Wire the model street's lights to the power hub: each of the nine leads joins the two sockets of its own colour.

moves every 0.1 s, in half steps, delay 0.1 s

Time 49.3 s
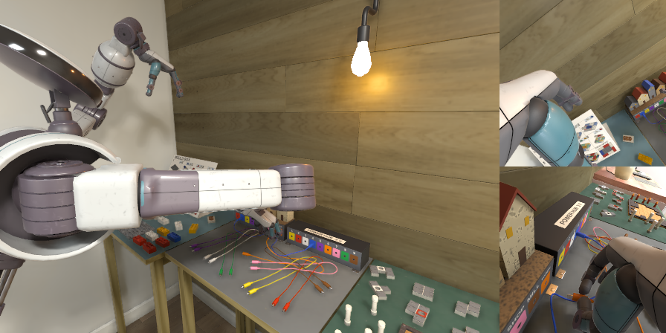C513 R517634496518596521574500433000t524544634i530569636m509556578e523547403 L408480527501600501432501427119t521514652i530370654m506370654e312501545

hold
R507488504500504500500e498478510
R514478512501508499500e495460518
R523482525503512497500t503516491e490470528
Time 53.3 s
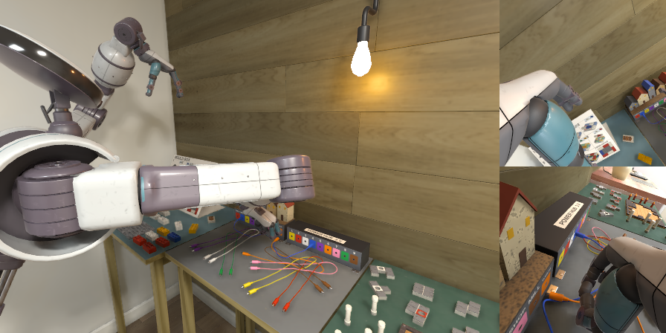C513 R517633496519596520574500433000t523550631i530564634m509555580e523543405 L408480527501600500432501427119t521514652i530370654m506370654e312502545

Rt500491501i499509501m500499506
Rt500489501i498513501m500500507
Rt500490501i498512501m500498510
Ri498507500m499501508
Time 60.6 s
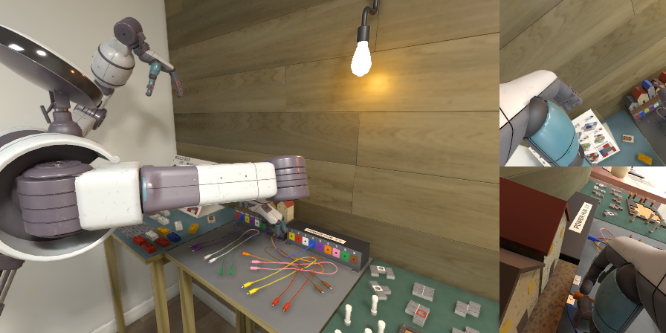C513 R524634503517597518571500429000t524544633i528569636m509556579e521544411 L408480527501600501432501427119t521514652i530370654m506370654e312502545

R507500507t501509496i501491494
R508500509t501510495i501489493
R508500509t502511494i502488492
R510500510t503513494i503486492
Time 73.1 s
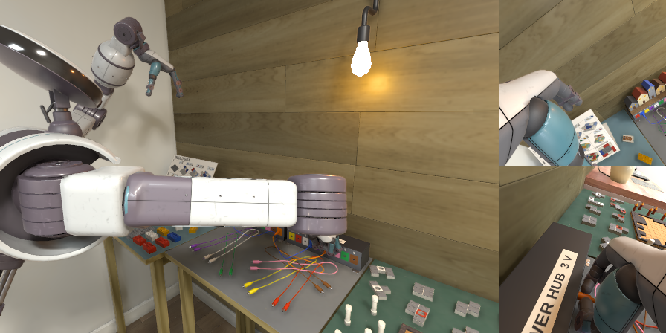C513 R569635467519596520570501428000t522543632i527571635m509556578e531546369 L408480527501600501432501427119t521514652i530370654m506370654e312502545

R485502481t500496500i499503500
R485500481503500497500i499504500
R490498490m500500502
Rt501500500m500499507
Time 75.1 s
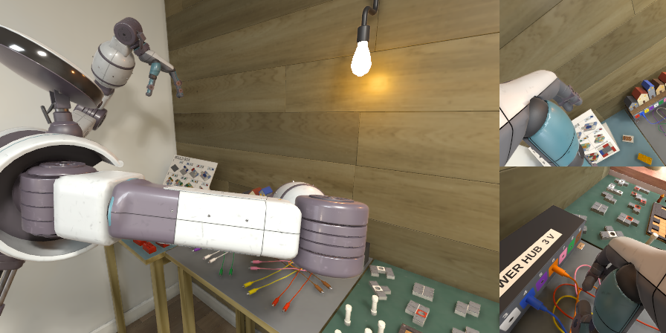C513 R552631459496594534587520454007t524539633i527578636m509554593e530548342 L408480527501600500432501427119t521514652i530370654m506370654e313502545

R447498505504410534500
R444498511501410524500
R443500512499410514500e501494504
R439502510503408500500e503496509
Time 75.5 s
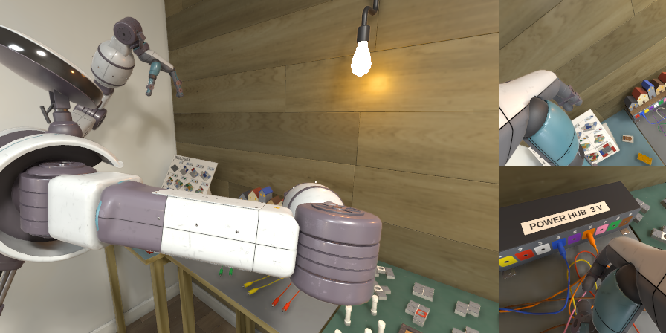C513 R539630460456587521590542513007t524539633i527578636m509554593e527547332 L408480527501600501432501427119t521514652i530370654m506370654e313502545

R437500509507408490500e501498504
R435502509516408482500e499506496
R435502509525408480500e496508490
R438508506529410481500e495512486
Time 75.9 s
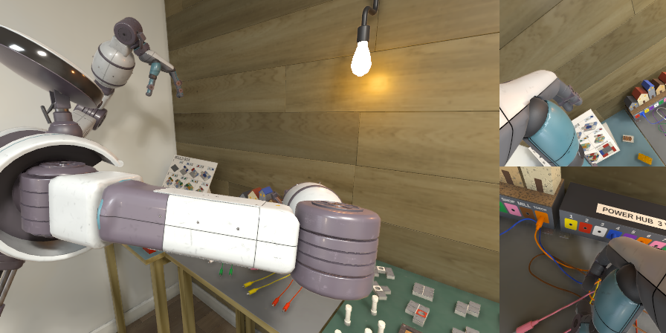C513 R524630461459591494560533573007t524539633i527578636m509554593e528547332 L408480527501600501432501427119t521514652i530370654m506370654e313502545

R442510505530416486500
R455512504524436494500
R470508503516462499500
R483506502508478500500
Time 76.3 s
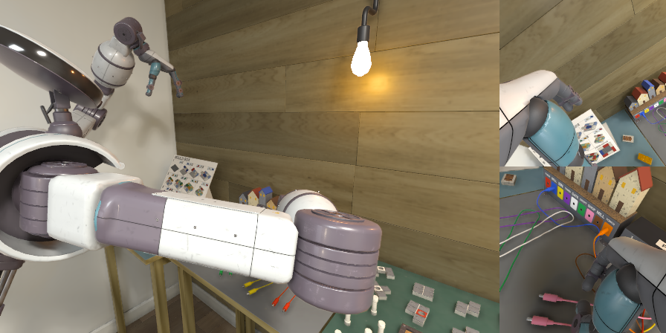C513 R514632462471595492517513598007t524539633i527578636m509554593e527550330 L408480527501600501432501427119t521514652i530370654m506370654e313502545

R483506502506484500500e496524496
R483504499504490499500e492540491
Re493532490
hold
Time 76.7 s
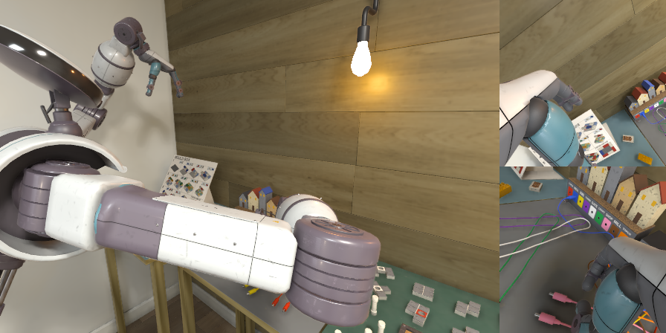C513 R511633462473596493508510599007t524539633i527578636m509554593e526554329 L408480527501600501432501427119t521514652i530370654m506370654e312501545

hold
hold
hold
R488510505501498501500e504486510
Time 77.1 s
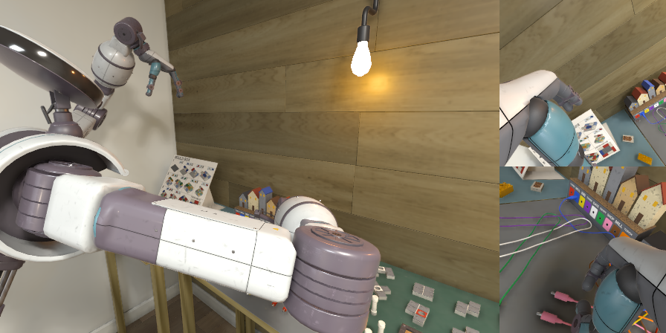C513 R511633462473596493508510599007t524539633i527578636m509554593e526556328 L408480527501600501432501427119t521514652i530370654m506370654e313502545

R479518506503500503500e504488510
R471528507501504501500e503498509
R469536505501508501500e500512506
R476532503
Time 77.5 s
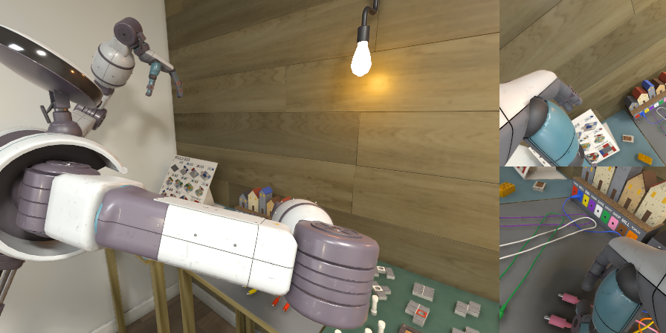C513 R506638463471596494509509599007t524539633i527578636m509554593e526555330 L408480527501600501432501427119t521514652i530370654m506370654e312502545

R487526501
R494520500
R497514500
hold
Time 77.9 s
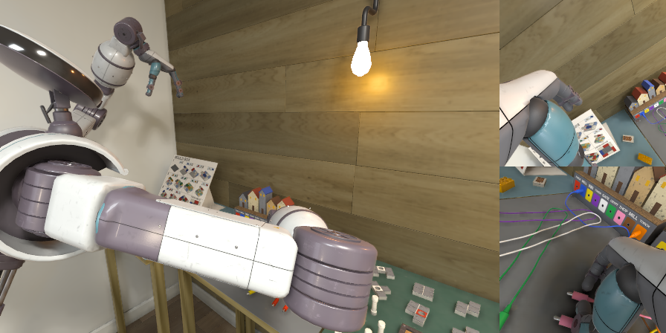C513 R504642463471596495511508599007t524539633i527577635m509554593e526557331 L408480527501600501432501427119t521514652i530370654m506370654e312501545

R500506500i499501500
Rt500499500
Ri499502501
hold
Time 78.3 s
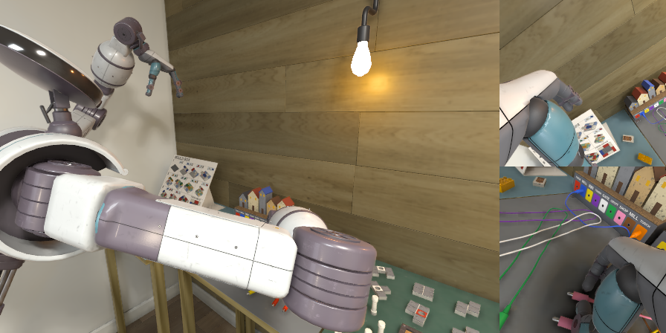C513 R504643463471596495511508599007t524538633i526577634m509554593e526557331 L408480527501600501432501427119t521514652i530370654m506370654e312502545

Rt500504500i500499501
Rt500505500i500497501
Rt500505500i500496501
Rt500504500i500496501
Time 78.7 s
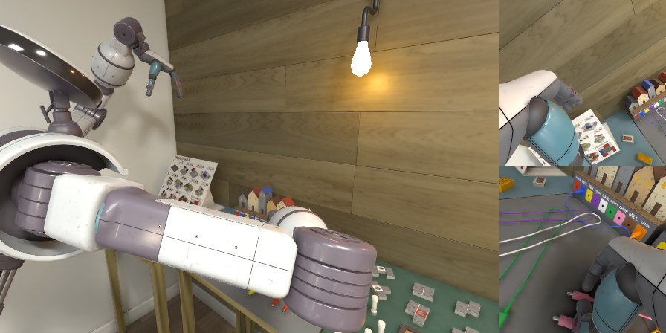C513 R504643464471596496511508599001t524542633i527574635m509554593e526557331 L408480527501600501432501427119t521514652i530370654m506370654e312502545

Rt500503500i500496501
Rt500503500i500496501
Rt500499500i500499500
Rt501502498i501498498m500500498
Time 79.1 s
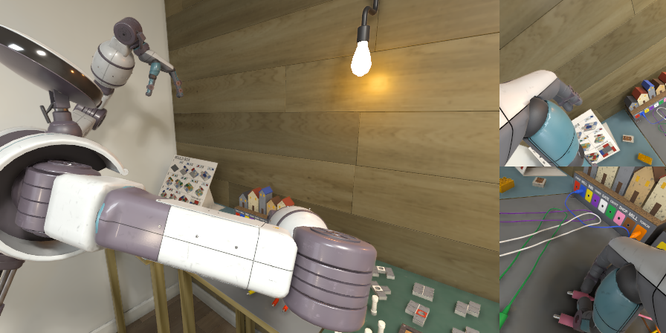C513 R504642464471596496511508599000t524544634i527571636m509554593e526557331 L408480527501600501432501427119t521514652i530370654m506370654e312502545

Rt501505497i501496497m500499496
Rt501506497i501495498
Rm500500496
Rt500504498i500496499m500500496
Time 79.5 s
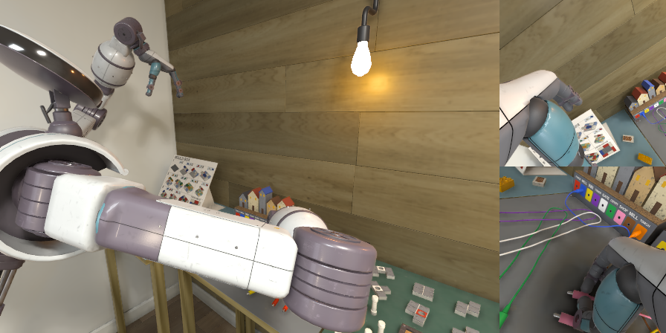C513 R504643463471596495511508599000t524545632i527571634m509554589e526557331 L408480527501600501432501427119t521514652i530370654m506370654e312502545

Rm500500496
Rm500500496
hold
R499500499m500501498
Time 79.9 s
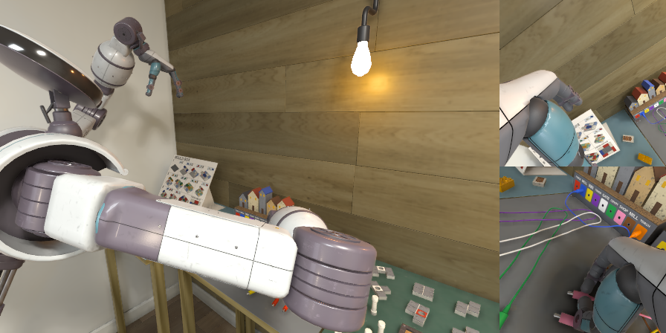C513 R504643463471596495511508599000t524545632i527571634m509554584e526557331 L408480527501600501432501427119t521514652i530370654m506370654e312502545

R499496499m500501500
R500486500m500500501
R503474500m500500502
R510458499500512500500t501505498i501495498
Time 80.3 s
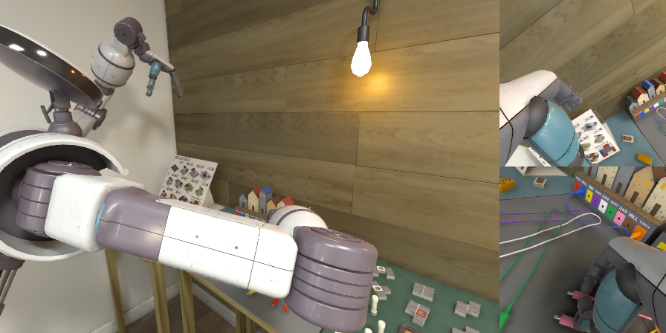C513 R504640463471596495511508599000t524545632i527571635m509555584e526556330 L408480527501600501432501427119t521514652i530370654m506370654e312502545

R521444494499534501500
R541442489496558501500t501506498i501494498
R563456485496574501500t501507497i501494497
R580474483497584500500e491488470
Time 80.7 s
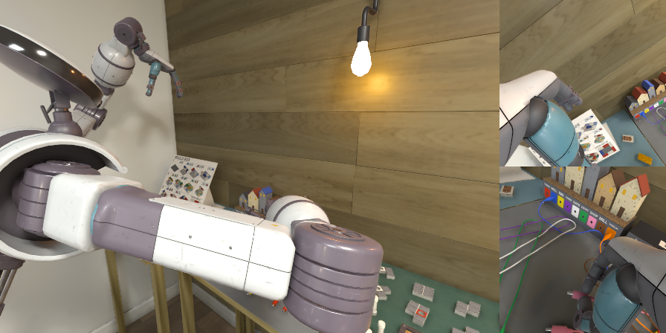C513 R510630462470595502538510592000t524545633i527570635m509555585e525553326 L408480527501600501432501427119t521514652i530370654m506370654e312502545

R587492482499588501500t501509496i501492496m500500499e494494481
R591502484499588501500
R588508483497588503500
R587510485496588501500t502510496i502490495m500500498
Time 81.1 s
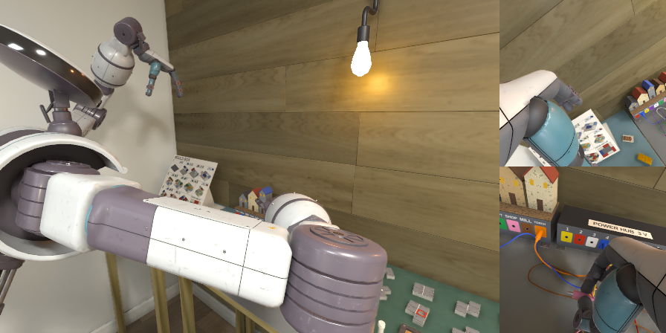C513 R528628459474595518584512553000t524545633i527570635m509555584e524552321 L408480527501600501432501427119t521514652i530370654m506370654e312501545

R587512485496588501500
R588512486497588500500t501511495i502489494m500500498e514514550
R587514488497588503500e515516557
R584516488497586503500t501512494i502488493m500501499e515516566
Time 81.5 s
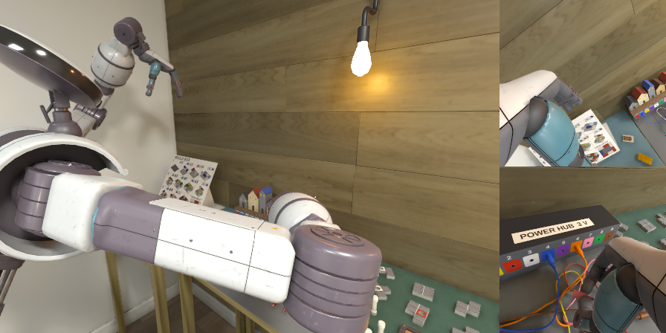C513 R546630456487595530599515494000t524546633i527570635m509555582e525555327 L408480527501600501432501427119t521514652i530370654m506370654e312501545

R580516489497582503500
R571514491497572500500t502513494i503487493m500500498
R557514494497554500500
R538512494497534500500
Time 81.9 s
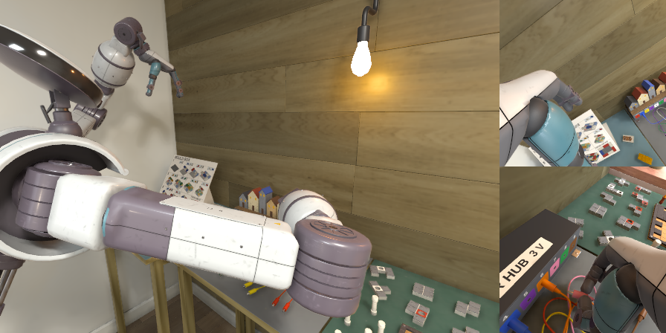C513 R564633454504595532579517441000t525546633i529570635m509555580e528559341 L408480527501600501432501427119t521514652i530370654m506370654e312501545

R519508496497516500500
Rm500501499
Rt500508496i499491495m500501498
Rt500506497i499494496
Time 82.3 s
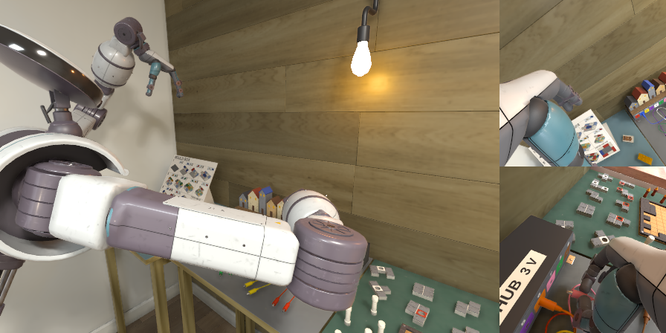C513 R566634454506595531574517435000t525546633i529570636m509556579e528560343 L408480527501600501432501427119t521514652i530370654m506370654e312501545

hold
hold
R510506507501508499500m500500501
R521512516501516499500
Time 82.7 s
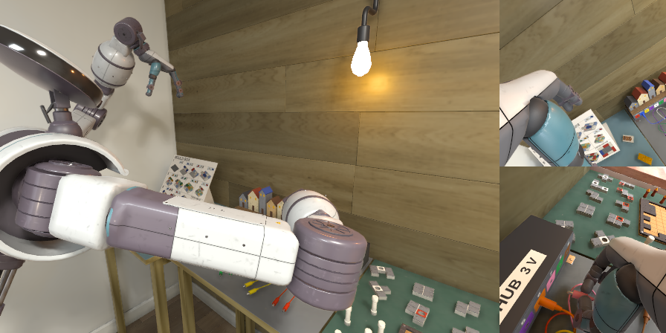C513 R566634454506595531574516435000t524546633i527571635m509556578e528560343 L408480527501600501432501427119t521514652i530370654m506370654e312501545

R526512522501522499500
R522508523501520499500
R514504515500514497500t501507497i501492496
Ri501493497
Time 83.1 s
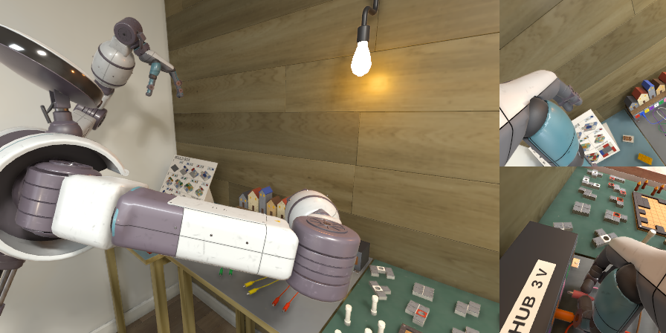C513 R571636458511594531565517426000t524546633i527571635m509556579e529562350 L408480527501600501432501427119t521514652i530370654m506370654e312501545

Rt501508496i502492496
Rt501509495i502490495
Rt501506497i501493497
hold
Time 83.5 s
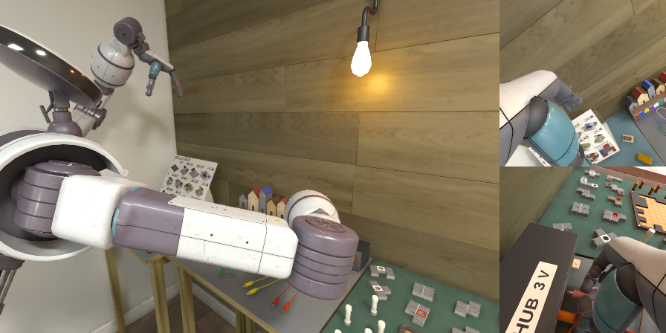C513 R572636458512594531564516425000t524546633i527570636m509556579e529563352 L408480527501600501432501427119t521514652i530370654m506370654e312501545

Rt501508497i501492496
R501498501499498501500t501509496i502491495
R501496504497496503500t501511495i502489494
R503496506t501510495i502490494
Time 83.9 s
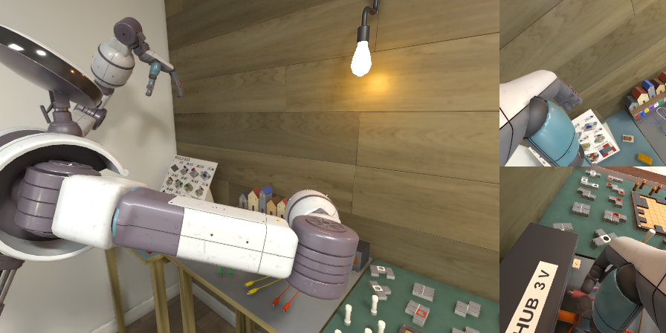C513 R572636458511595530565516425000t524546633i527570636m509556579e529562352 L408480527501600501432501427119t521514652i530370654m506370654e312502545

R504498507t500506497i501493496m500500499
R505498506
R505498506t501506497
R505500506t502508497i502492496
